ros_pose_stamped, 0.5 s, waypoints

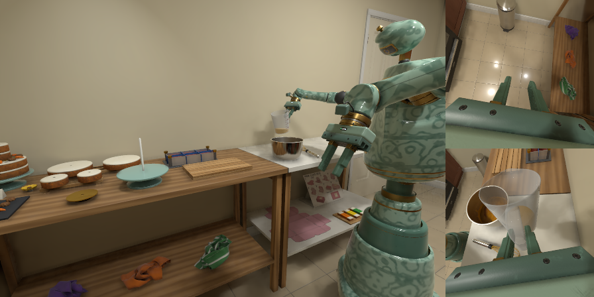R 577 -419 1101, 30 58 -75, 89 -45 1, 22. L 328 573 1039, 36 37 -85, 72 -70 0, 36. Base. Camera 362 1166 1222, 41 -88 -22, -91 -42 -3
right_pose: {position: {x: 0.5769, y: -0.4187, z: 1.1009}, orientation: {x: -0.797, y: -0.490, z: -0.302, w: 0.181}}
right_gripper: {position: 0.0218}
left_pose: {position: {x: 0.3277, y: 0.5732, z: 1.0388}, orientation: {x: -0.887, y: -0.374, z: -0.250, w: 0.105}}
left_gripper: {position: 0.0359}
base: {forward: 0.0000, left: 0.0000, turn_left: 0.000}

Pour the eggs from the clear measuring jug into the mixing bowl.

right_pose: {position: {x: 0.5491, y: -0.4257, z: 1.1093}, orientation: {x: -0.737, y: -0.652, z: -0.139, w: 0.114}}
right_gripper: {position: 0.0000}
left_pose: {position: {x: 0.3273, y: 0.5734, z: 1.0387}, orientation: {x: -0.887, y: -0.374, z: -0.250, w: 0.105}}
